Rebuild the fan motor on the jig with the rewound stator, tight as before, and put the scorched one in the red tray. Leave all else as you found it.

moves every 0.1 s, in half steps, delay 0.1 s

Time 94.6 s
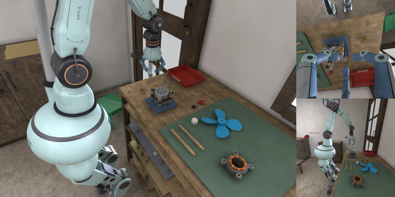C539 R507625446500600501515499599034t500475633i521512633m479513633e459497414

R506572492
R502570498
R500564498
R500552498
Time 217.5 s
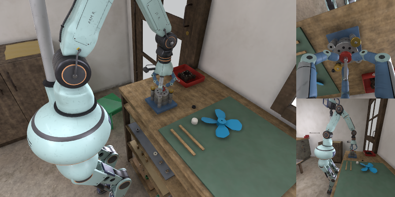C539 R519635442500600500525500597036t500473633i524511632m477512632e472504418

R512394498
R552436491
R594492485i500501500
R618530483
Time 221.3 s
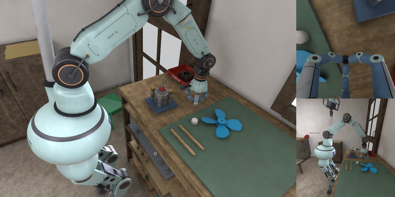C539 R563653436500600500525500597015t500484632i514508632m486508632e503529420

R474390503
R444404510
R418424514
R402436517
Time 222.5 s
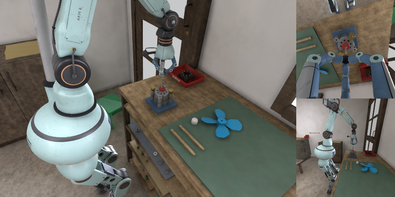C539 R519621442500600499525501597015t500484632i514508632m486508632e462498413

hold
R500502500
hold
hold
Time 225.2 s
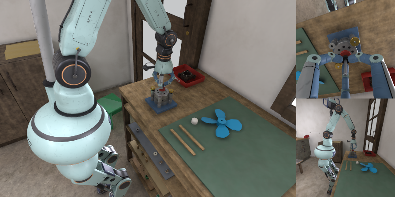C539 R519636442499600500525501597015t500484632i514507632m486507632e473504419

R500500500t500503498i497498498m503497498
R500498500t500501500i499500500m501500500
Rt500498500i502501500m498501500
R500492500t500495500i504502500m496502500
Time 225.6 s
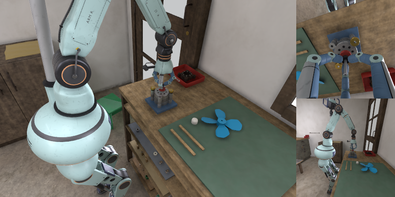C539 R519636442499600500525501597016t500483632i514507632m486507632e473504419

R500468500t500489500i510506500m490506500
R502440500t500485501i513508501m487508501
R504408496
R514396490500498502500t500494501i507505501
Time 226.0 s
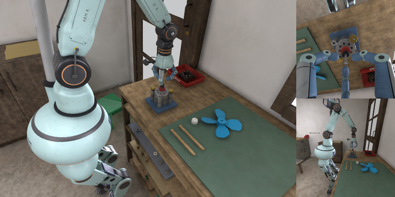C539 R520621441500600500525500597046t500468633i527515633m473515633e465499414

R549438471500494502500
R587500452500490500500
R606540441500490500500
R608550439500490500500
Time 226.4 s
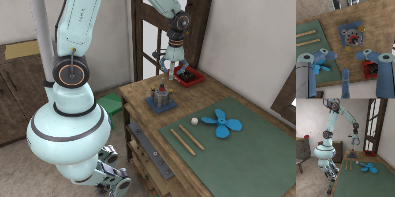C539 R538621431499600500518500598049t500467634i529517633m472516633e471502412

R604552439498488498500
R604554439498488498500
R606554439500490498500
R606554439500490498500
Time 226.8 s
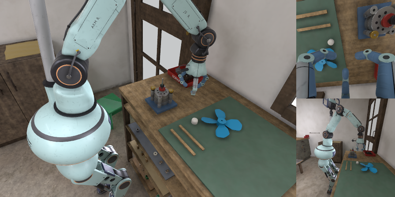C539 R561632418498600500510500600049t500467634i529517633m472516633e491514410

R606556437500488498500
R604554439500488498500
R604556439500490498500
R596558445498490496500
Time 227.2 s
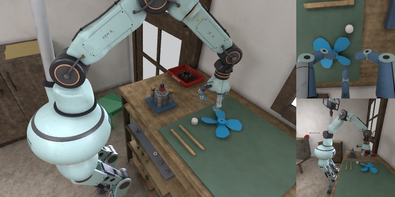C539 R583643406498600500502500600049t500467634i529517633m472516633e509532405

R563562464
R528558485500498498500
R508534496
R502512500
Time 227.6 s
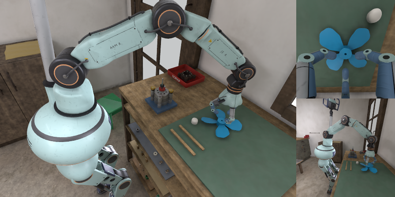C539 R589653402499600500500500600049t500467634i529517633m472516633e516545402

hold
hold
R500500500
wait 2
R500516500
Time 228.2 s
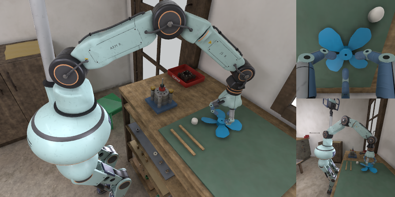C539 R589653403499600500500500600049t500467634i529517633m472516633e516544402

R498530502500502500500
R498536502
R500532500
R500518500
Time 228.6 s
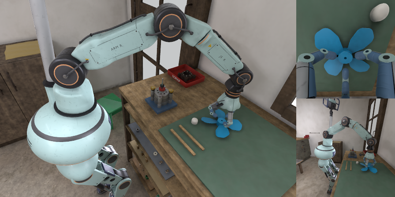C539 R589660403499600500501500600049t500467634i529517633m472516633e518548402

R500506500
hold
hold
Rt500506499i494497499m505498499
Rt500512499i489494499m510494499
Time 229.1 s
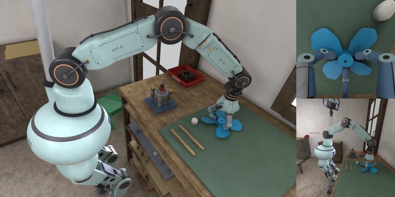C539 R589660403499600500501500600047t500468634i528516633m473516633e518549402

hold
hold
Rt500502498i498499498m502499498
Rt500504497i495497497m505497497
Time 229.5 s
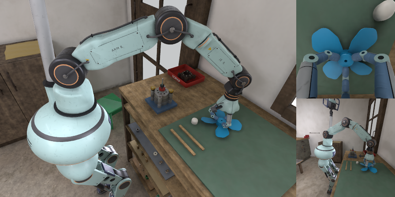C539 R589660403499600500501500600033t500476633i521513633m478513633e518549402

R500498500
R500478500i496497497m505497497
R500454500
R500420500t500505498i495496497m505497497
R496396502i494496497m506497497
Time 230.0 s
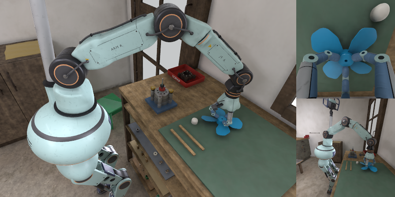C539 R589653403499600500501500600032t500476633i521513633m479512633e515543402

R476388515t500506497i493495496m507496496
R451398527i492495496
R423424544t500507496i491494495m508495495
R404450557m509495495
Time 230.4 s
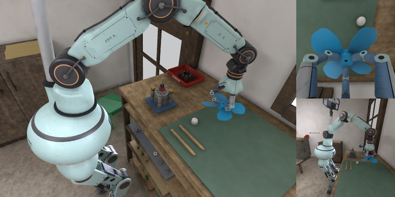C539 R579630408500600500501500600032t500476633i521513633m479512633e503525405

R394462563t500508495i490494494
R394466563i489493493m510494494
R392466563
R392468563
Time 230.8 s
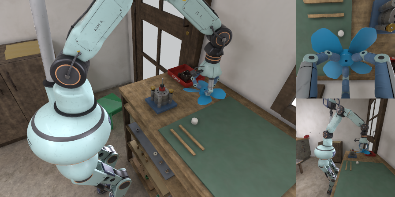C539 R556622421500600500501500600032t500476633i521513633m479512633e485510410

R392466563
R394466563
R394466563
R396472563
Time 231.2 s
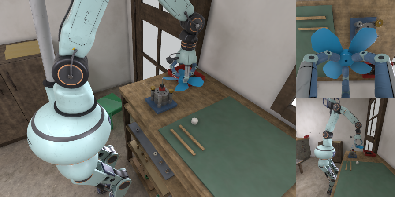C539 R533614434500600500501500600032t500476633i521513633m479512633e467500412

R415494550
R443518534
R471534519
R490538508
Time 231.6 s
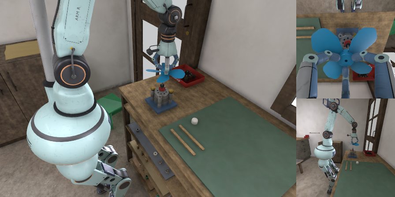C539 R519615441500600500501500600032t500476633i521513633m479512633e460497412

R498526502t500507496i491494494m509495495
Rt500506496i492494495m507496496
hold
Rt500506497
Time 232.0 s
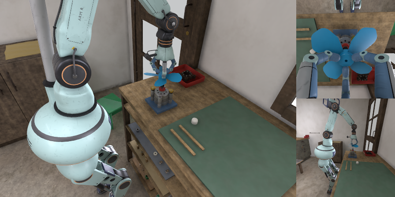C539 R519620442499600500501500600032t500476633i521513633m479512633e462498413

R502500500
hold
hold
hold
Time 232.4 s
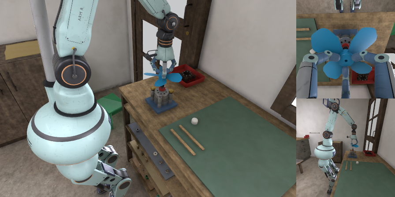C539 R519620442499600500501500600032t500476633i521512633m479512633e462498413

R500500500502500500500
R502502498508500500500
R502502496508500500500
R502504498
R502506500
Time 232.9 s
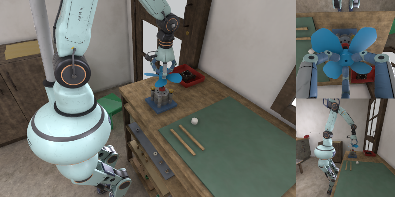C539 R519620441499600504501496600032t500476633i521512633m479512633e462498412

hold
R500504500
hold
hold
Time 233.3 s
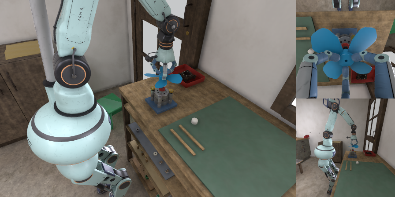C539 R519621441499600504501496600032t500476633i521512633m479512633e463498413

hold
R500516500
R500534500
R500540500
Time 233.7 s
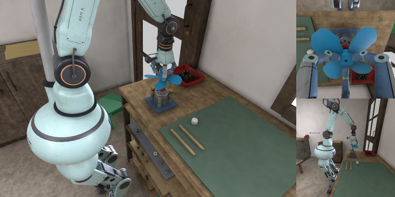C539 R519625441499600504501496600032t500476633i521512633m479512633e465499414

R500536500
R500522500
R500506500
hold
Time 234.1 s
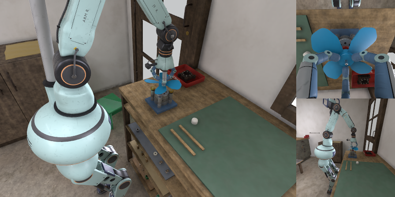C539 R519630441499600504501496600032t500476633i521512633m479512632e469501415

hold
Rt500505497i494496496m505497497
R500498500t500502499i498499499m502499499
R500496500t500499500i501501500m499501500
R500492500t500496500i503502500m497502500
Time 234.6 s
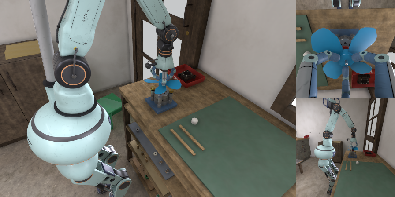C539 R519630441499600504501496600032t500476633i521513633m479512633e468501415

R500472500t500495500i504502500m496502500
R504450496
R525446477
R549456455
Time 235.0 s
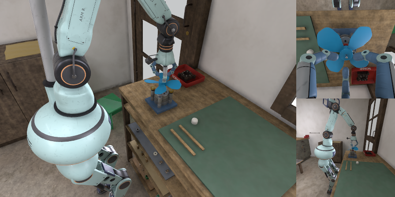C539 R522621440500600504501496600041t500472633i525515633m476514633e464499412

R570490436498500500500
R584522424496500500500
R590540419496500500500
R588542419496500500500
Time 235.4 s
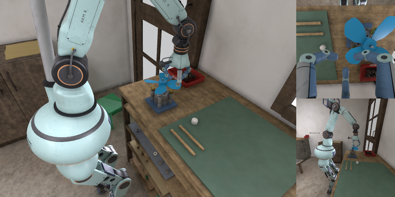C539 R539623424499600503501497600041t500471633i525515633m475514633e475503410

R584542420
R582548424496500498500
R568564436
R549578455
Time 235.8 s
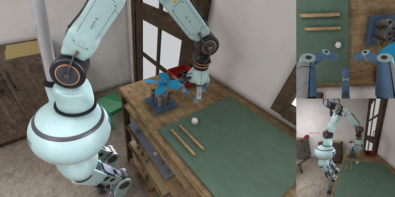C539 R556634409499600501501499600041t500471633i525515633m475514633e491513406

R527586477498500498500
R510588492
R500576500
R500558500
